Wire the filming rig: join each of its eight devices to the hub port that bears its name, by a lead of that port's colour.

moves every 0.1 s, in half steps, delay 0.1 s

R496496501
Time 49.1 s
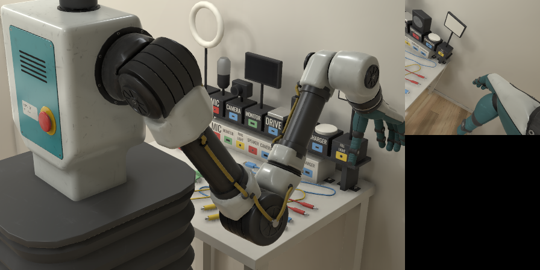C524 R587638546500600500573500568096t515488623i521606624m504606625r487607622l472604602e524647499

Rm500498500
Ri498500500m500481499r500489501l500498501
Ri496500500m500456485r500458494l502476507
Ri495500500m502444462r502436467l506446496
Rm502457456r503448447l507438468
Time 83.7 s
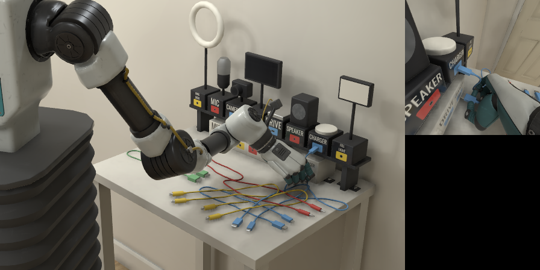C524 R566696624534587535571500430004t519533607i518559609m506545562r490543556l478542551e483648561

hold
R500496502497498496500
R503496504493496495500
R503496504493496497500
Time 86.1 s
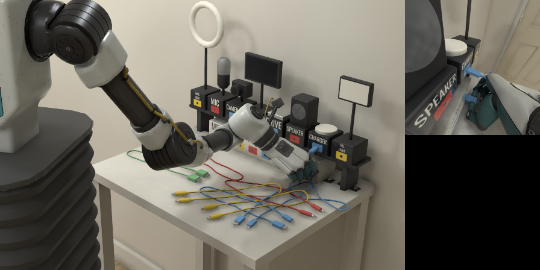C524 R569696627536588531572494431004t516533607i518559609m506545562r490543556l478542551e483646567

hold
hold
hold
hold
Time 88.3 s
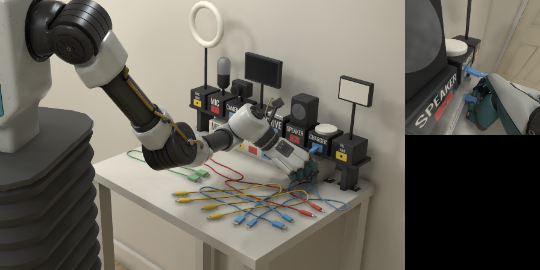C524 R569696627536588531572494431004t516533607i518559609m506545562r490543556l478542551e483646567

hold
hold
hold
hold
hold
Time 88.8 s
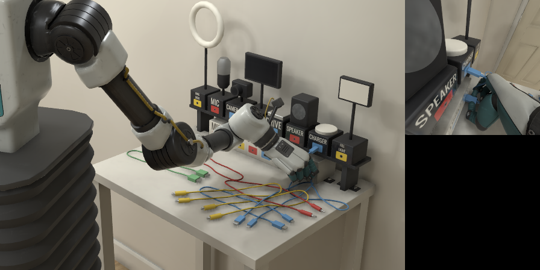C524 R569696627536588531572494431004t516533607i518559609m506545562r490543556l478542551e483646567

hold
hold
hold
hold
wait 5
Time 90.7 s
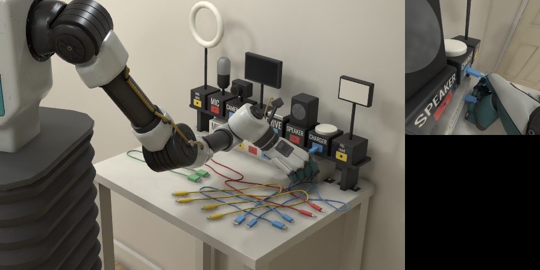C524 R568695627537588531572494431009t517530606i518563607m506544570r490540561l478540556e483647566

R453476459505500505500t500499499i500502500r500500502l500500502
R442478467505490505500i500499500r500500502
R436480487503478505500r500500502
R438484509501470504500r500500502
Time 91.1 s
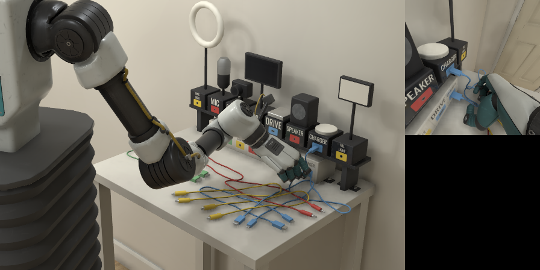C524 R559690620533588535574498433015t518526606i517569608m506543574r490540564l479539559e482650552

R444490526500464502500i500499500r500500502
R448492533500462500500
R448492535498460500500
R450492533498460500500
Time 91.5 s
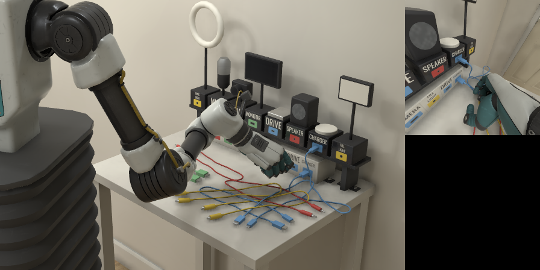C524 R547688624523588542588500453014t518526606i517568608m506543574r490540566l479539560e478652544

R450492533500462500500
R450490533500462500500
R450492533500462500500
R448492533500460500500
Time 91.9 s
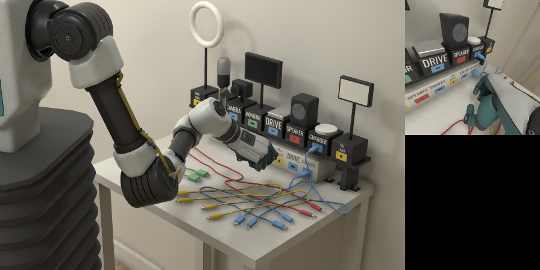C524 R536687631510589545598499480014t518526606i517568608m506543574r490540566l479539560e474654541

R450492533500462500500
R453492530498464500500
R457492527498468500500
R464492524500474500500
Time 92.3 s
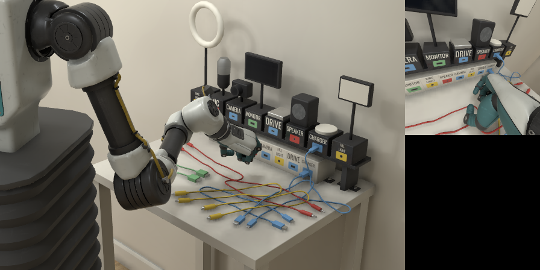C524 R525686638497589546600499508014t518526606i517568608m506543574r490540566l479539560e470655540

R475494517500480500500
R486496509
R495496503
hold
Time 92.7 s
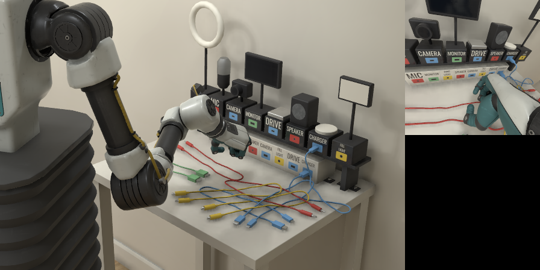C524 R519685642491589544597499522014t518526606i517568608m506543574r490540566l479539560e469656541

hold
R499498494500492500500
R501498487500484500500
R504500479500478500500
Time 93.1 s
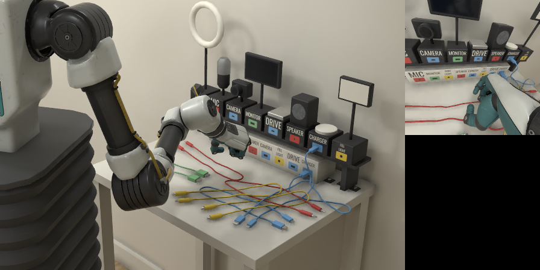C524 R519685641489589544597499526014t518526606i517568608m506543574r490540566l479539560e470655540

R503498475500472500500
R502498471500468500500
R504498469500464500500
R504500469500462500500
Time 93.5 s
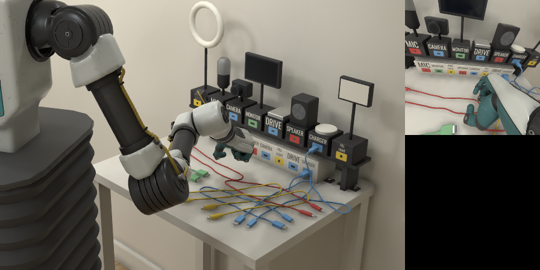C524 R520686635480589541589499546014t518526606i517568608m506543574r490540566l479539560e480650529

R504500469498462498500
R502498471498464498500
R502498471500464500500
R504500469500462500500
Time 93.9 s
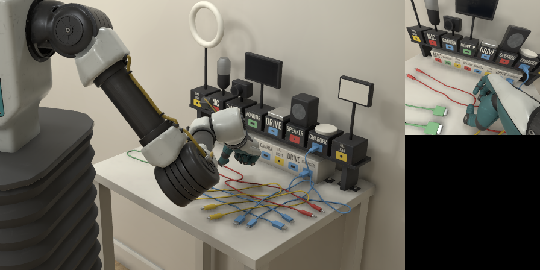C524 R520686628470590533573499568014t518526606i517568608m506543574r490540566l479539560e494637519

R504500469500462500500
R504500469500464500500
R504500469498464500500
R502500471498464500500
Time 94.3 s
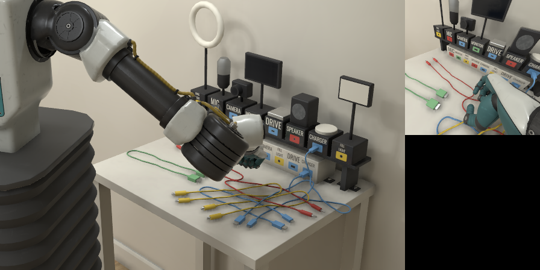C524 R521687621463590523551499586014t518526606i517568608m506543574r490540566l479539560e506621514

R502498471500464498500
R502498471500464498500
R502498471498466500500
R500498471498466500500
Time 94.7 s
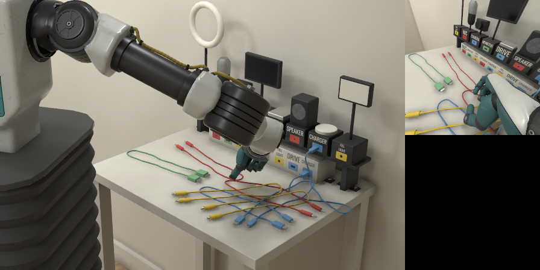C524 R522687614459590512527499596014t518526606i517568608m506543574r490540566l479539560e516606517

R500498471500464500500
R500498471500462500500
R500498469500460500500
R500498469500462500500
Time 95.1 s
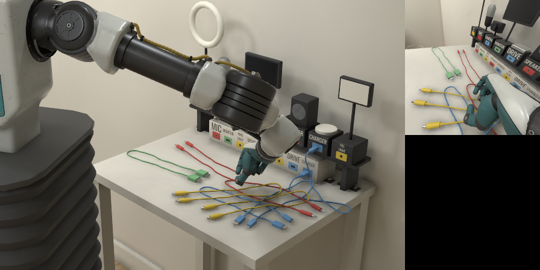C524 R523688607457590501501500600014t518526606i517568608m506543574r490540566l479539560e519601521

R500498469500462500500
R500498469500462500500
R500500469500462498500
R502502469500464498500
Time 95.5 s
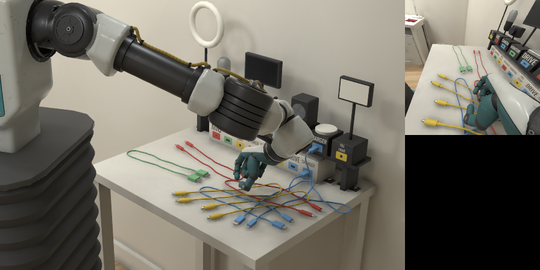C524 R524688600459591490474499596014t517526606i517568608m506543574r490540566l479539560e518605522

R500502471500464500500
R501502473500466500500
R501504473500466498500
R501506473500468498500
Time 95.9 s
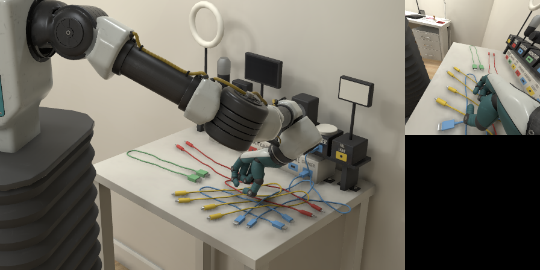C524 R525689594464591480450499586014t517526606i517568608m506543574r490540566l479539560e516611525

R499506476500468498500
R501506475500468498500
R501506475498468500500
R499504478498468500500
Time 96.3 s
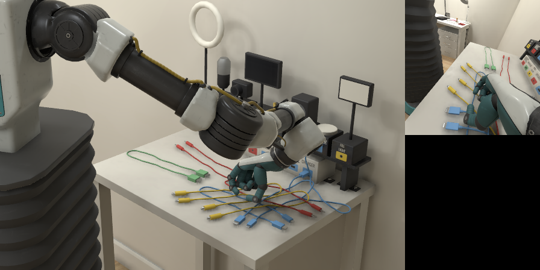C524 R526691588470591472431499572014t517526606i517568608m506543574r490540566l479539560e514617528

R499504478500470498500
R500504480500474498500
R499502484500480500500
R498500490500486500500
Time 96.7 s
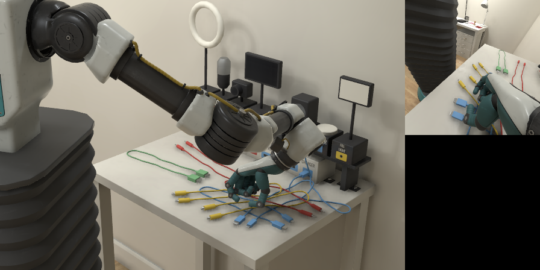C524 R526693583477591466417500556014t517526606i517568608m506543574r490540566l479539560e512621531

hold
hold
R495500497500508500500t500499500i500502500
R492502491500516498500
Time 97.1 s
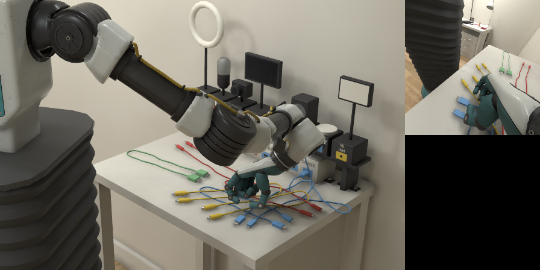C524 R526693582478591466415500553014t517526606i517568608m506543574r490540566l479539560e511622532

R490504484500522498500
R488504480502528498500
R487506478502532498500
R487506478502534498500
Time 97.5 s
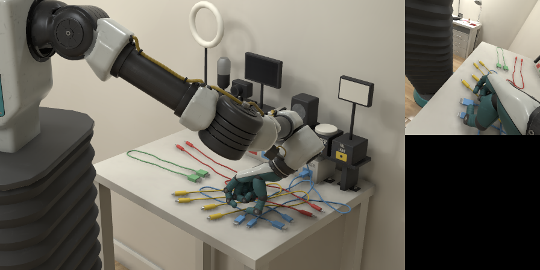C524 R524695579474592470426501567016t517525606i517570608m506543574r490540566l479539560e514616525

R488508480502530500500
R491512486502522500500
R494518493500514500500
R498522500
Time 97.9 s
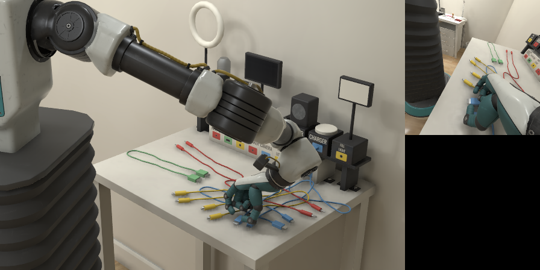C524 R522698575469592477440500580016t517525606i517570608m506543574r490540566l479539560e517605519

R502518508
R505510515
R504504511t499499500
Rt498499500
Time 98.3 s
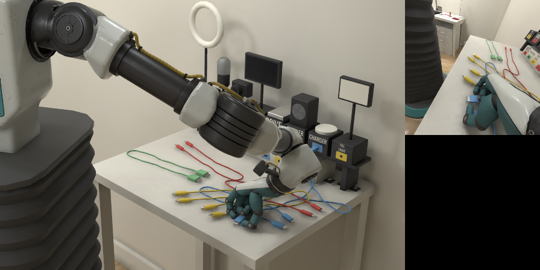C524 R523701577469592477441500581016t519525606i517569607m506543574r490540566l479539560e514612520

R500500502
hold
Rt497500501
Ri499500501
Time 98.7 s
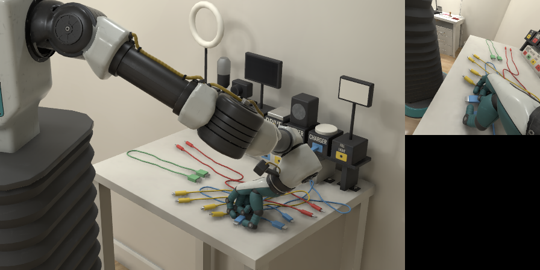C524 R523701577469592477441500581016t518525606i518569607m506543574r490540566l479539560e514613520

Rt499504501i500496501
hold
Rt499505500i500495500
Ri501495500
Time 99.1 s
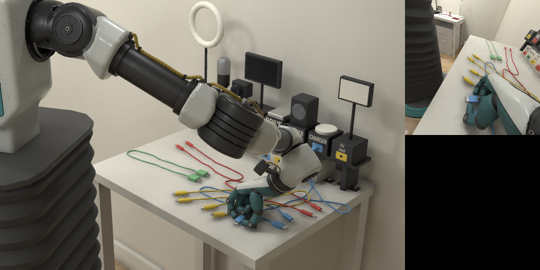C524 R524701577469592477441500581013t519527607i518566608m506543574r490540566l479539560e514613520

hold
Rt498498500i500495500
Rt498497500i500495500
hold
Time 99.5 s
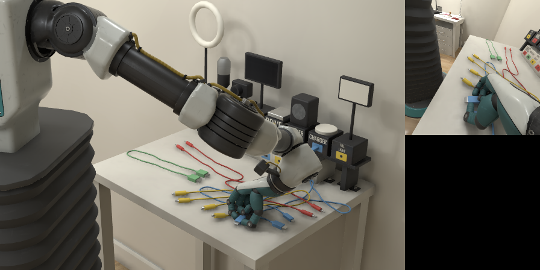C524 R523701577469592477441500581009t518529606i518562607m506543574r490540566l479539560e514613520

Ri501495500
hold
Ri500498500
Rt500510497i501492496m500500499r500500499l500500499
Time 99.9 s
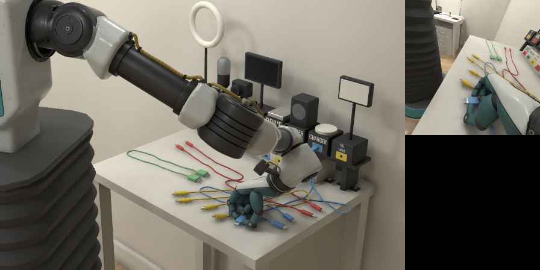C524 R523701578469592477441500581009t518527606i519558608m506543574r490540566l479539560e514613520

Rt501520492i503484489m500500497r500500497l500500497
Rt502527486i505478483l501500497
R498494498t502526486i505477483m500500497r500500497
R498482498500502500500t502525485i505476483m500500497r500500497l501501498
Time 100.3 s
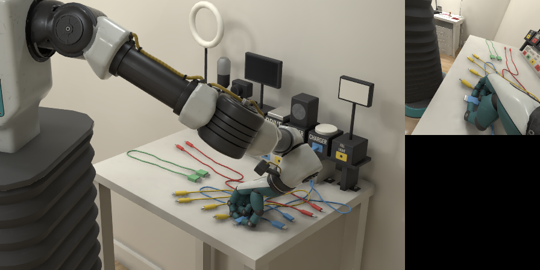C524 R524701577469592477441500581005t519531606i519558608m506543571r490540563l479539557e514613520

R498474500500506500500t502524485i505476483m500500497l501500498
R498470500500512500500t501521488i504479486m500500497r500500497l500500498
R496470501500518500500t501517490i504482488m500500497r500500497l500500498
R498470500500520500500t500513492i503485491m500500497l500500498
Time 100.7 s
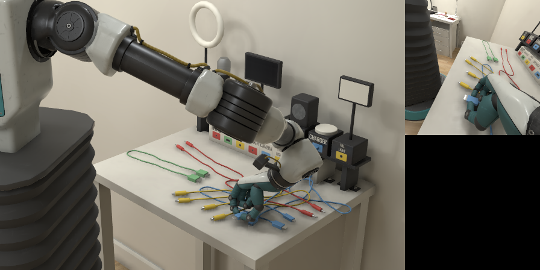C524 R524697577467592479446500584004t519532608i518558609m506543568r490540560l479540555e517605519

R500474512498524500500m500500497r500501497l500501498
R502480530498528502500m500500497l500501498
R504486548500532502500
R504490560500532502500
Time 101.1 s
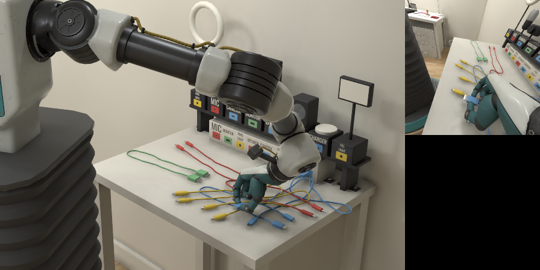C524 R524693582463592485463501593004t519532608i518558609m506543564r490541557l479541552e521593522

R506490568500534500500m500502499r499501499l500501499
R506492570500536500500
R506494568500536500500
R506494568500534502500r500502499
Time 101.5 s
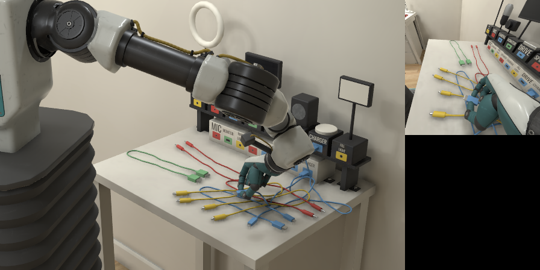C524 R526692596460591495488501599005t519532608i518558609m506545563r490542556l478542551e520597521

R506492568500534502500t500515491i504483489
R505494566502536500500
R505494562502536500500t500514492i504484490
R505494552500536500500t500517490i504482488
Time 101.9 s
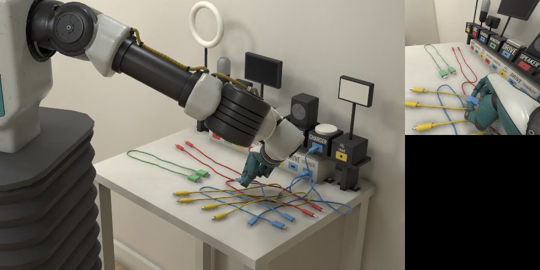C524 R527691611459591506513500599005t519532608i518558609m506545563r490543556l478542551e516607520

R505496544500536500500t500516490
R501498535500536500500t500517490
R499498525502536500500t500513492i503485491l500500499
R499498516502534500500
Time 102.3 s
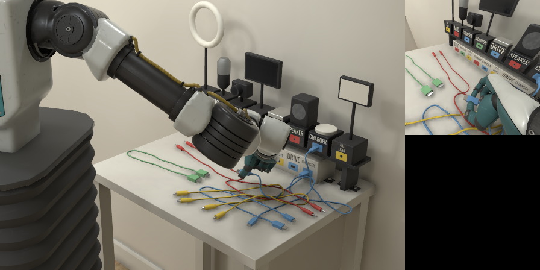C524 R528690620461591516539500592005t519532608i518558609m506545563r490543556l478542551e511618520

R499498513500534502500
R499498513500536502500
R499498513502536500500l500500501
R499498513502536500500t500514492i502484490
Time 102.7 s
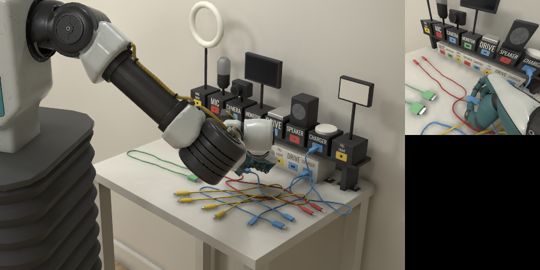C524 R529690623465590526561500580005t519532607i519558609m506545563r490543555l478542550e505625517

R499498513500536500500t500513493i502485491
R499498515500536500500l501500500
R499498515502534500500
R499498513502534502500
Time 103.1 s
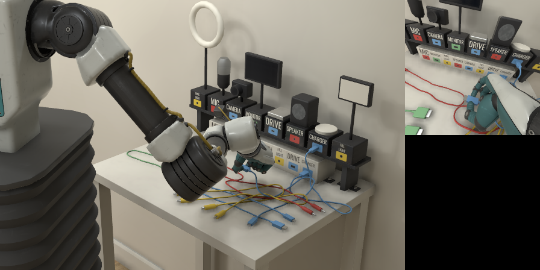C524 R529690626473590535579500561005t519532608i519558609m506545563r490544556l478542551e497634518

R499498513502536502500
R499498515502534500500
R499500515502534500500
R499500513500536500500
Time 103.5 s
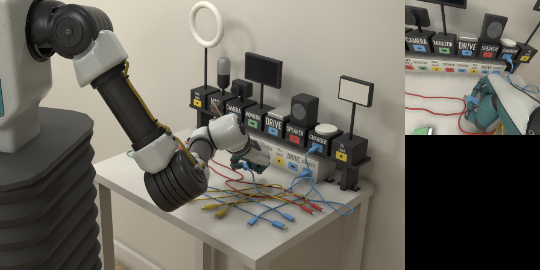C524 R530690629483589543592499539005t519532608i519558609m506545563r490544556l478542551e488642522

R499498513500534500500
R499498515502534500500
R499500515502534500500
R499500515500534500500
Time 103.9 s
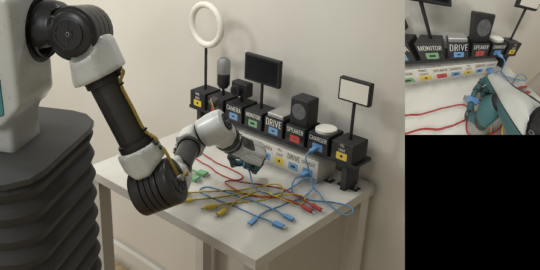C524 R530691632494588547599499514005t519532608i519558609m506545563r490544556l478542551e479650529

R499498515500534500500
R499498515502536500500
R499498513502536500500
R497498513500536498500
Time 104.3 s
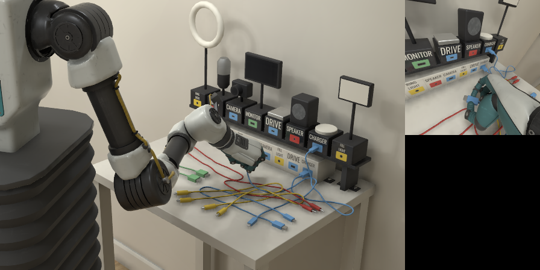C524 R531691635506588548599500488005t519532607i519558609m506545563r490544556l478542551e471655540

R497498515500534498500
R499498515502534500500
R499498515502536500500
R499498515502536500500
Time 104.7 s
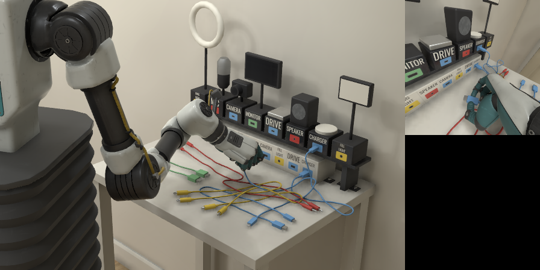C524 R531691637518587545593500463005t519532607i519558609m506545563r490544556l478542551e465657551

R499498515502534500500
R499498513500534500500
R501500516500534498500
R506504521502532498500
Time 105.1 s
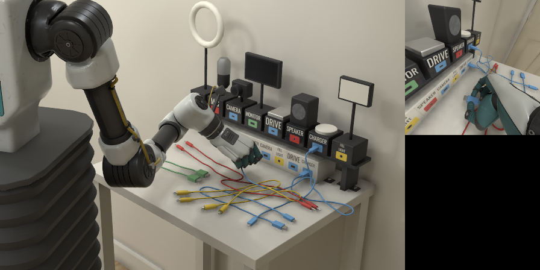C524 R532691640530587540580500440005t519532607i519558609m506545563r490544556l478542551e461656563

R515512525502522500500
R524518530500510500500
R529518531500504500500
R526510529t502514492i503484490
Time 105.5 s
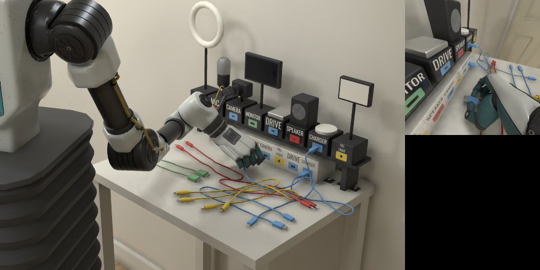C524 R537695646536586536571499430005t519532607i519558609m506545563r490544556l478542551e462652575

R519502521t502517490i503482488
R508496509t502516490
Rt501513493i503485491
hold
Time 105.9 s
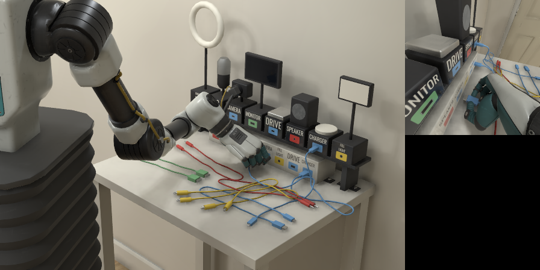C524 R540696650536586536571500430005t520532607i518558609m506545563r490544556l478542551e465648581

hold
hold
R503498504494502499500
R507498507489504498500
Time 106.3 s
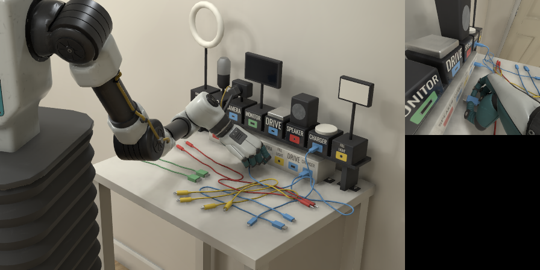C524 R540696650536587535571499430005t520532608i519558609m506545563r490544556l478542551e465648581

R508496509491504498500
R506496507
R505496505
R505494503
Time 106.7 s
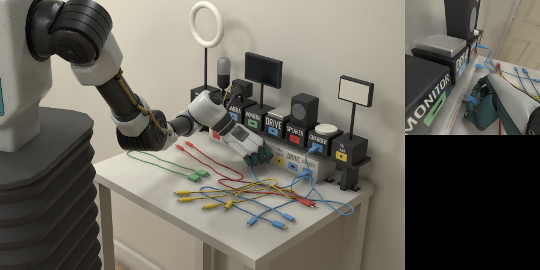C524 R542697651537588530570495428005t520532608i519558609m506545563r490544556l478542551e466645586

R503494505
R504492509
Rt502515491i503483488
Rt502518489i503480486
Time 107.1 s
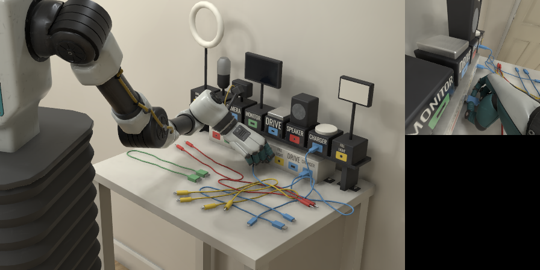C524 R543696652537588530569495428005t519532607i519558609m506545563r490544556l478542551e467644588

Rt503520487i504478484
Rt503523485i506477482
Rt503525483i506475480
R503496505t503526482i506474479
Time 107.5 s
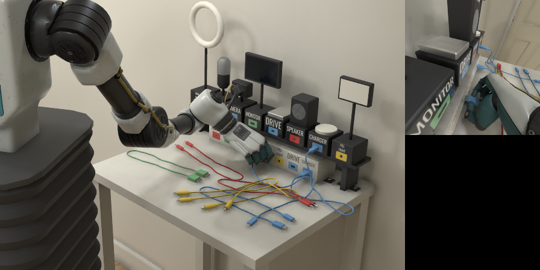C524 R543696652537588530569495428005t519532607i518558609m506545563r490544556l478542551e467643588

R504494509
R507492513500502500500
R510492516
R510494516
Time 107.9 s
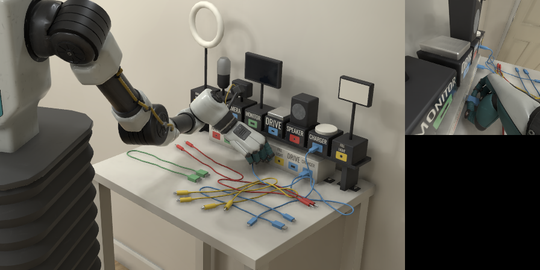C524 R543696653537588529569495428004t519532607i518558609m506545563r490544556l478542551e467642589

hold
hold
hold
Rt503525484i506475480
R503494505t502513493i503486492
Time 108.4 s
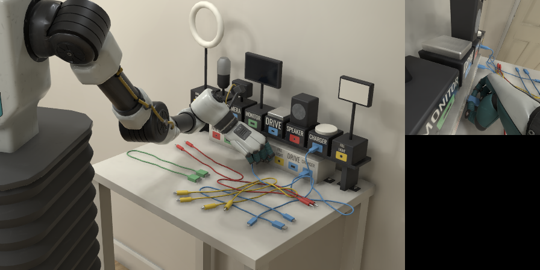C524 R544696653537588529569495428004t519533607i518558609m506545563r490544556l478542551e468641591

R500496502500500500500t500499500i500499500
R498498500t500497500i500502500
R496498499t500495500i499504500
R485502485505502503500t500492501i499509499m500499503r500498502l500499502
